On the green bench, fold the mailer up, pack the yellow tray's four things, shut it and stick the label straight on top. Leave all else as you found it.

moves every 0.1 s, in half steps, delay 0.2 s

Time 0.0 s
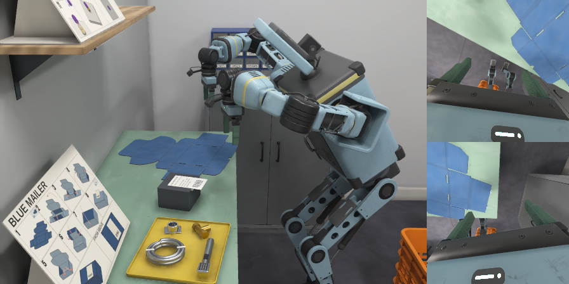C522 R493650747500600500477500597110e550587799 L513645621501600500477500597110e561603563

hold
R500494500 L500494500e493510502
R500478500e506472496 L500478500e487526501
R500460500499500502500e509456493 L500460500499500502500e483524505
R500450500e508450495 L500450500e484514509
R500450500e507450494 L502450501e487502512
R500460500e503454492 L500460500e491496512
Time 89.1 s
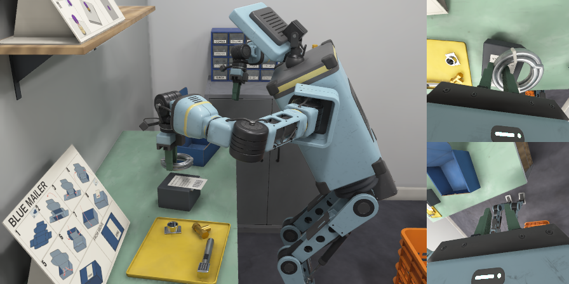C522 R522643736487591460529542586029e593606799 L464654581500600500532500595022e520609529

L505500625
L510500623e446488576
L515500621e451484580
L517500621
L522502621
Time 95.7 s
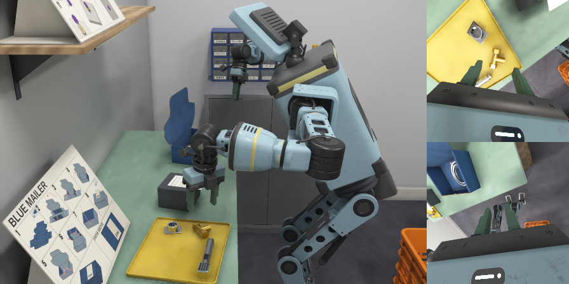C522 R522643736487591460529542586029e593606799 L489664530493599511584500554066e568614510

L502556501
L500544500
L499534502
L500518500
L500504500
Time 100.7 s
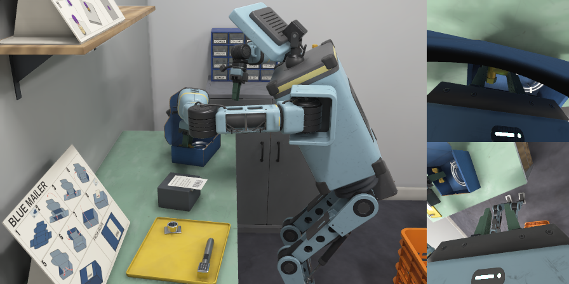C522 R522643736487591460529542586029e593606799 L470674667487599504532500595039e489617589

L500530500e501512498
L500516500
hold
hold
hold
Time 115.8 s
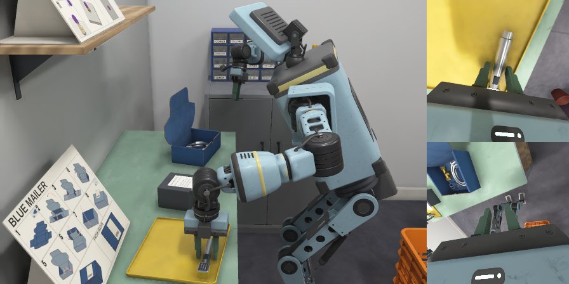C522 R522643736487591460529542586029e593605799 L493683499500600500599500486027e567612510

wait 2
L500484500
L500464500
L500432500
L499404504
L496394522498500499500
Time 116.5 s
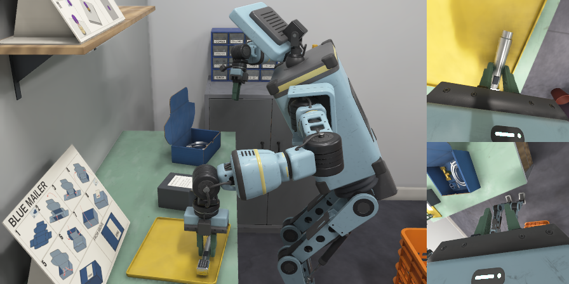C522 R522643736487591460529542586029e593605799 L493680498500600500599500486021e568612510

L490402545498502499500
L482434579500504500500e478506501
L475468604500504500500
L473488614500506500500
L474498616500506500500
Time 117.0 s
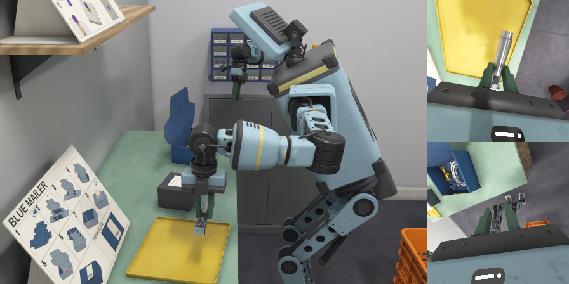C522 R523643736487591460529542586029e593605799 L491655509500600500599500485021e567611510

L474500618502506501500
L473500620
L472500617500504500500
L472500617500506500500
L472500617500506500500
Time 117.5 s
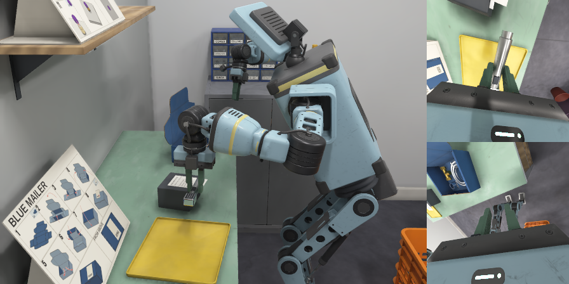C522 R523643736487591460529542586029e593605799 L483654541500600499598500480021e553612512

L474500618502506501500
L474500616502506501500e413500545
L474500616500506500500
L472498617500504500500
L472498617502504501500
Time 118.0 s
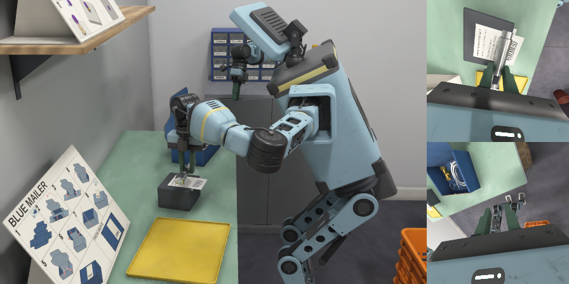C522 R522643736487591460529542586029e593605799 L476654574500600500597500475021e530614522

L474500616502506501500
L478500618500506500500
L484500618500504500500e435494585
L494500621500504500500
L505498619
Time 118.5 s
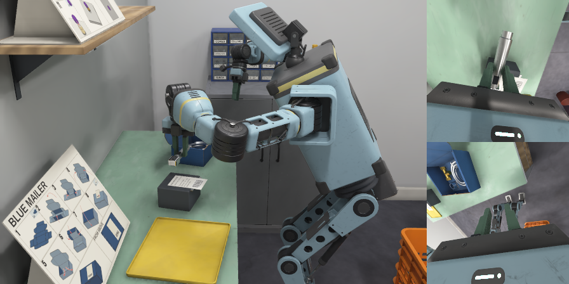C522 R522643736487591461529542586029e593606799 L469654607500600499595499470021e507615542

L517502617502502501500
L525500618e464496593
L532500616e470492593
L535500613e476494594
L535502613e483496598
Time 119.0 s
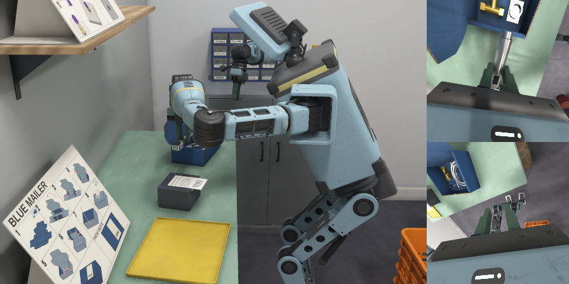C522 R522643736487591460529542586029e593605799 L471654640500600500595499468021e493614568

L536500616
L536504611
L529528589
L520550563
L510568531
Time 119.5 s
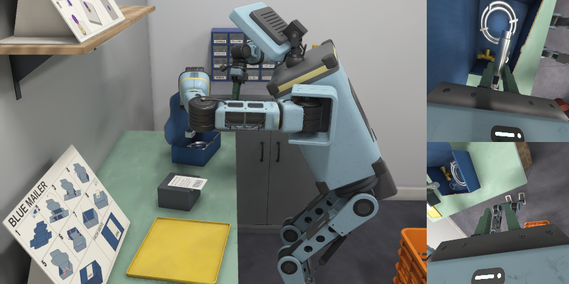C522 R522643736487591460529542586029e593605799 L481655672500600499595499468021e489613596

L503574510e502534505
L500562500
L498548499
L500538500
L500530500
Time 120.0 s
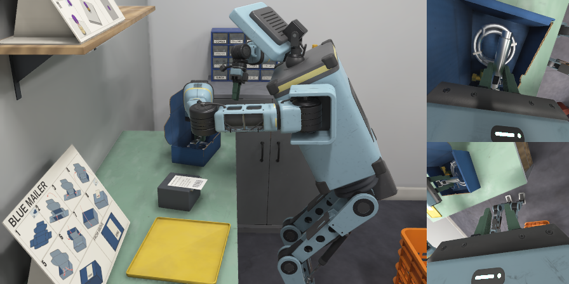C522 R522643736487591460529542586029e593605799 L483672680500600500595500468021e490621604

L500516500
hold
hold
L501502498500500500512
hold
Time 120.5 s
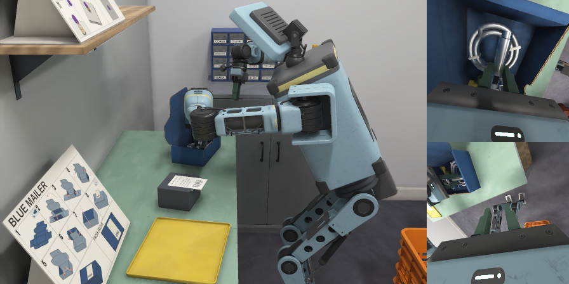C522 R523643736487591460529542586029e593605799 L483678680500600500595500468021e491624604

hold
hold
L500496500
L500482500
L500460500
L501426498
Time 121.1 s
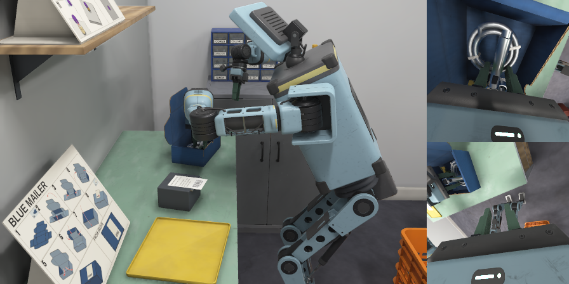C522 R522643736487591460529542586029e593605799 L484678680500600500595500468033e491625604

L499398491500500500537e496442494
L497396467
L496408447
L495436449e499456457
L496462464e502454467
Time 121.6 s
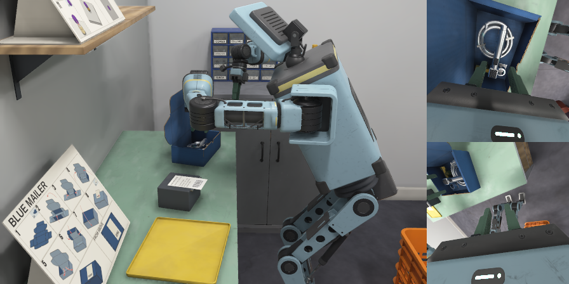C522 R523643736487591460529542586029e593605799 L483657677500600500595500468054e490613601

L498482482e502474484
Le501492498
hold
hold
B499500500
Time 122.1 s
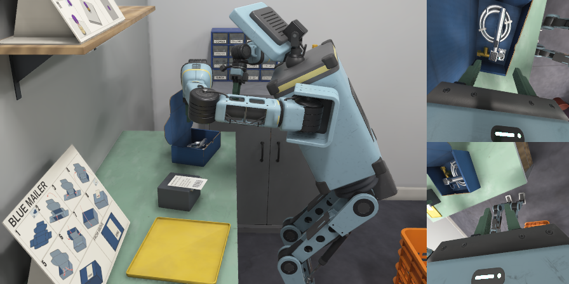C522 R523643736487591460529542586029e593605799 L482647669500600500595500468070e490605593

B490501498
L500500500 B476504494
B464506492
B462507491
B471505493
B487502497
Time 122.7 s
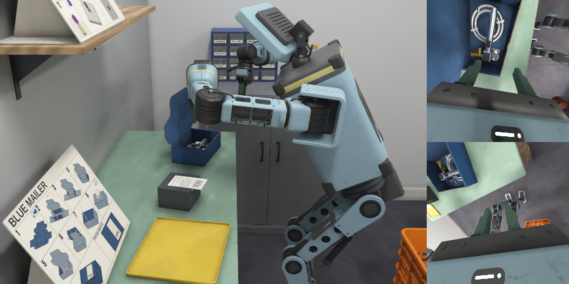C522 R529644735487591460530542586029e604605796 L488648668501600499594499467070e497605592

hold
hold
hold
hold
hold
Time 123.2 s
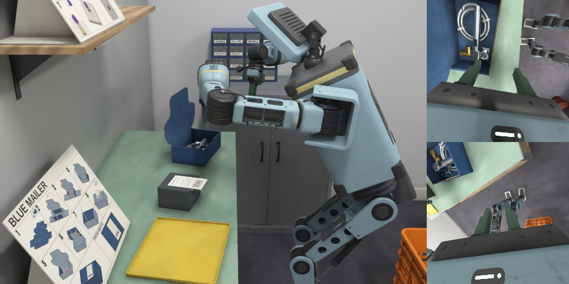C522 R540643732486591461532542585029e613605793 L498647666500600500594500466070e504605590

hold
hold
hold
hold
R485500499500492506510 L486496491505500498470
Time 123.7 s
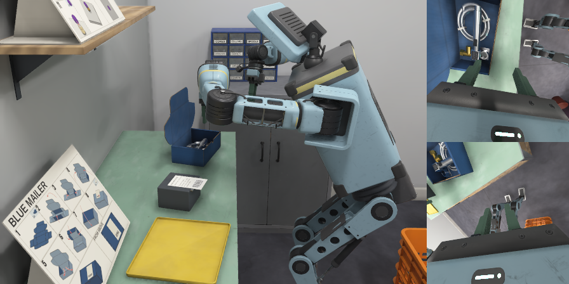C522 R540643732486591461531542585029e613605793 L498647666500600500594500466070e504605590

R467498498500480513500 L470490478512500496500
R442496496501466522500 L446482461520498492500
R419496494502452530500 L426476447527498491500
R402496494501440539500 L410472437532498488500
R395494491499436542500e429498485 L406468436535498487500
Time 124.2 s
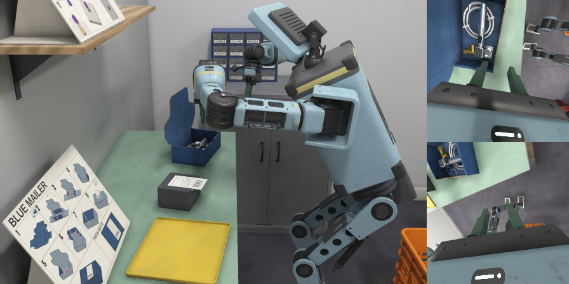C522 R533643732483589458514544589039e608605793 L492645661503600508594500466040e504607583

R394494493501436543500e424500481 L404470437536496488500
R398494492502438541500e424502476 L404476443536496488500
R408496494501442539500 L412492461535498487500
R419496496500448534500 L421506482533498485500
R421496494500450534500 L432514494530498483500
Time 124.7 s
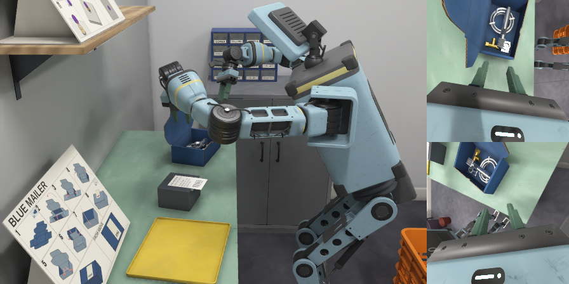C522 R505641730478582447447536577039e588605788 L466637644514590541595499469040e506612567

R417494493501448537500 L448516498524500487500
R423494495501452532500 L468514501515500493500
R444496496500464523500e444506460 L484506503508500496500
R469498497501480515500e472498477
hold
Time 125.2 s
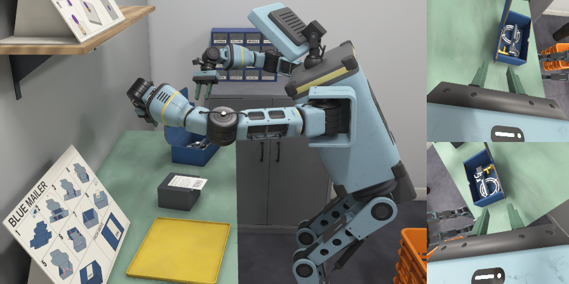C522 R483640728481575437410512541039e568609777 L450640641524575562595495469040e504616575

R497498501501498503500
hold
hold
hold
hold
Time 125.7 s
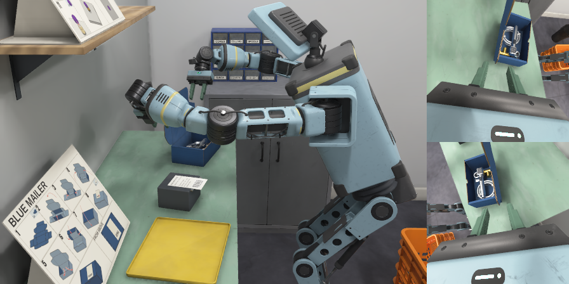C522 R479640728482574436405505532039e564609774 L449640641524574563595495469040e504616576

L500498500
R500498500
hold
hold
hold
R497512490 L503512510
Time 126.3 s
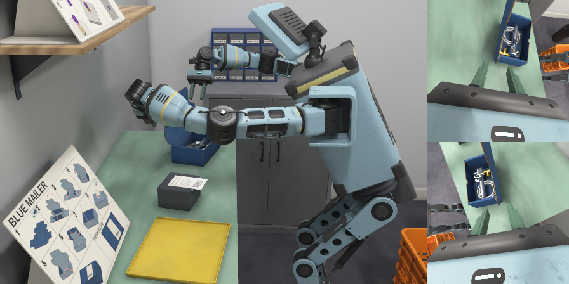C522 R479639728482574436405505532039e564609774 L449640641524574563595495469040e504616576

R495526479499500502500 L507526522
R490538469 L510538531501502503500
R490544464501502503500 L512542536
R492540465 L511540534501502503500e499516504
R494530475502500501460 L508530524499502502460e500510504
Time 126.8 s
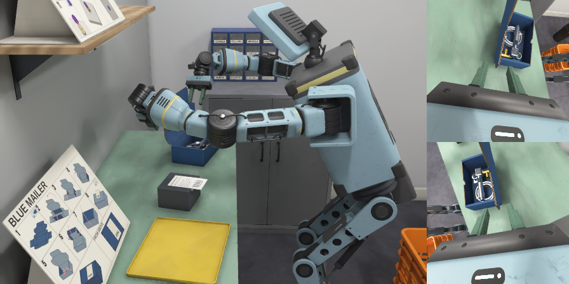C522 R477645723481574436405504532039e563612773 L451646646524574563595496468040e504619577

R497514486 L504514512500502500500
R499504497
hold
hold
R500500500
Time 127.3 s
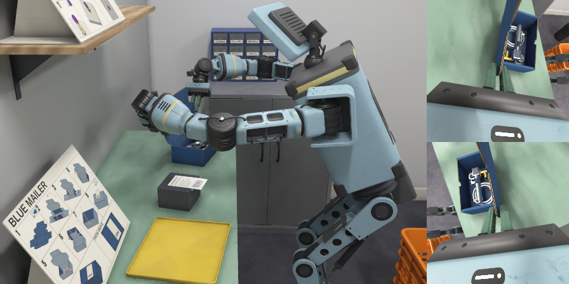C522 R476651718480575436406503533004e561614772 L452651651525574562594497467003e505622578

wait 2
R500500500499502502500 L502500501500496500500
R507500498500516504500 L509500499500482504500
R513500494502530507500e539486533 L517500495502466507500
R519502490502544505500 L523502496502454505500
R519502488502554505500e546466532 L525502496500448504500
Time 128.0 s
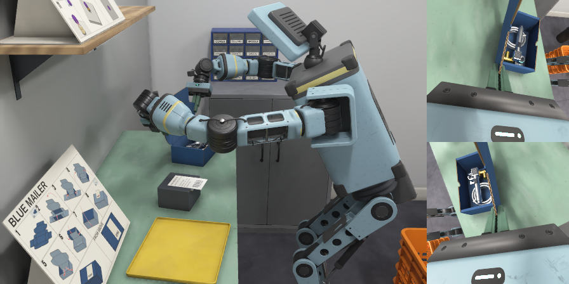C522 R476651718476575438407502537002e563614774 L453651651520574564596498473002e505624574

R519502488500554504500e537458522 L525502501501448503500
R515504488501548503500 L522502504502452501500
R513504488501546503500 L520502503500454500500
R512504485502546501500e497486497 L519502505500454500500
R511504483500548500500e486510493 L521504508502452501500e501496492
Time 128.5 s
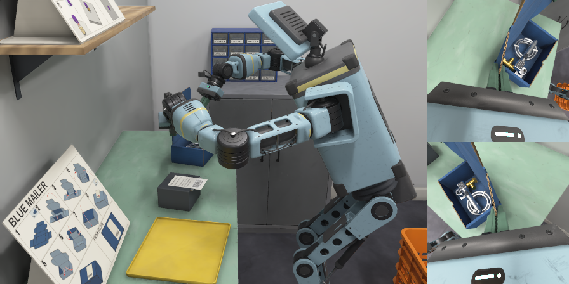C522 R482651715448573456433497575002e574606781 L459651650485573567598503519002e513626553

R509504482501550503500e475530487 L520504509502452501500e500524506
R506504479501556503500e457532473 L519504513502446501500e495542526
R503504475499564502500 L519504518504438500500
R501504473499568504500 L518504520506434500500
R499504474498566506500 L518502521506434500500
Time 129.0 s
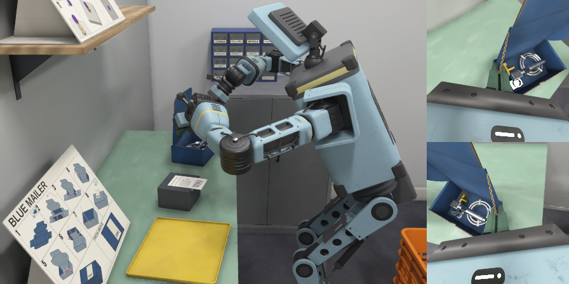C522 R485651710431570485475497597002e570609779 L465652652454571554578504562002e514630551

R496504475500562506500 L515502523508438503500
R496504477499556508500e435496423 L511504521509446505500
R500506483501538513500e457490444 L510506514509464510500
R506508489505522517500 L511508506510480514500
R509512493509510522500 L513512500509490522500
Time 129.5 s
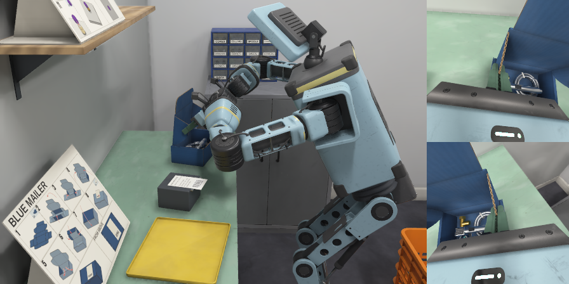C522 R485652703429566525535501594002e551611760 L469653657428566522529500596002e508636571

R512518496513502528500 L514518497510498529500e514526486
R514524497517498534500 L515524495510504536500e517528472
R516526497520494539500 L515526493510506542500e521532467
R515526499522492538500 L514526492508508541500
R513524500522492534500e494538487 L511524493505510538500
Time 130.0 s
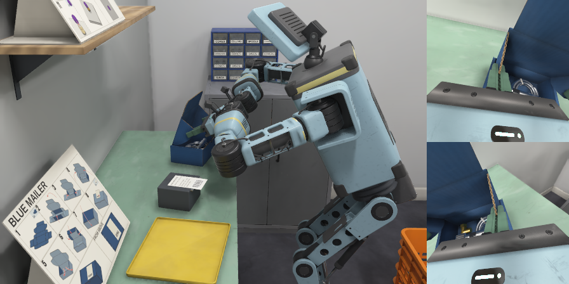C522 R488656701418544536542505590002e547615755 L472657657412544521521496598002e511643570

R506516500516494521500 L506516496502508524500
L503508499
R498500499
L500500500500500500500
hold
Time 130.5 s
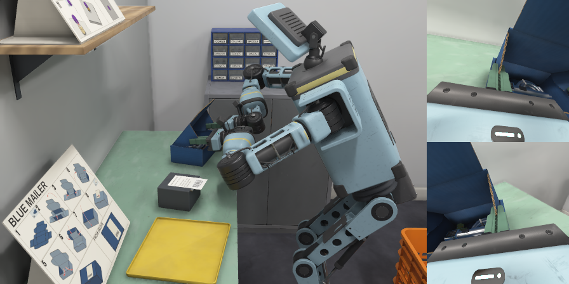C522 R491661701408518534535503594002e546621753 L475662656406518528528498596002e515649564

R498500499502502501518
hold
hold
R499498502
R502498501
R514496497
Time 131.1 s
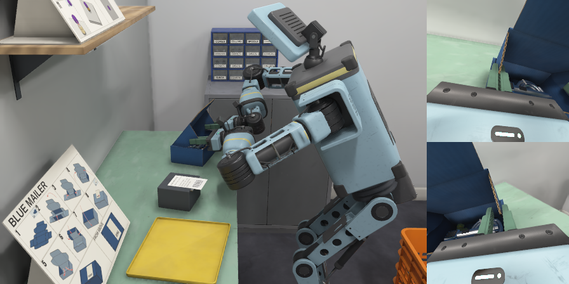C522 R490661700408518535536503593020e545622752 L475662656406518528528498596002e515649564

R527496491
R532494493
R531494497
R529494498
R529498491500498500500e517550513
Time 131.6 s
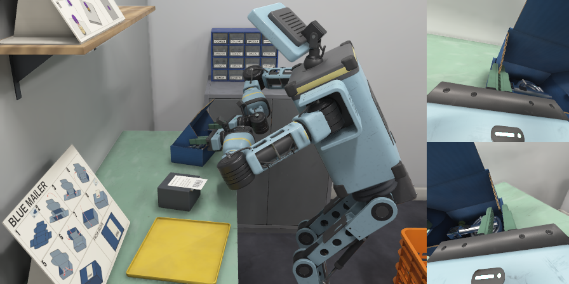C522 R494661699408518535536502593020e545623752 L475662656406518528528498596002e515649564

R531498492e543610527
R531496503500500500530e559630526
R528490529505496493500e564576547
R520484561508484484500
R510474565513472471500
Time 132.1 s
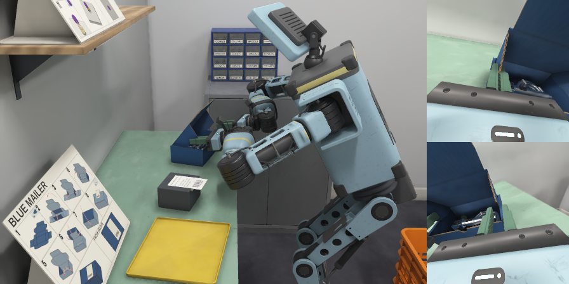C522 R504659698408518534535503594022e553641756 L475662656406518528528498596002e515649564

R501468545515462459500e579440591
R494464528517458453510e576452573
R493462519517458455500e559450554
R493462512516458457500e539434538
R490460509518458458500e520426522
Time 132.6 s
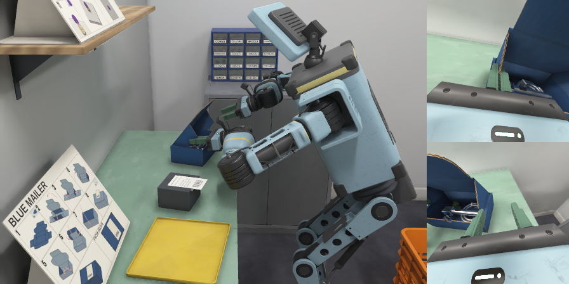C522 R506651711411543512506484598060e574632779 L475662656406518528528498596002e515649564

R485456501516458457500
R481454493517458455500
R476446489521454450500
R472438483523448444500
R473442475520448446500
